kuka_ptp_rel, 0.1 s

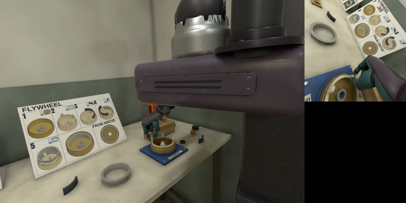R joints 82 80 30 126 -18 -24 -89, 332 -121 72, 5 -12 -99, 89 45 -1, 0, tips 15 37 124, 16 55 126, 6 44 65, -10 41 59, -22 41 53. Torso joints 882. Base. Camera -73 384 374, 60 -78 -20, -80 -60 -7

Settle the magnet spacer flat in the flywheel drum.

PTP_REL {A1 -0.08, A2 0.31, A3 -0.10, A4 -0.24, A5 -0.11, A6 -0.07, A7 -0.01}
GRIP(0.3)
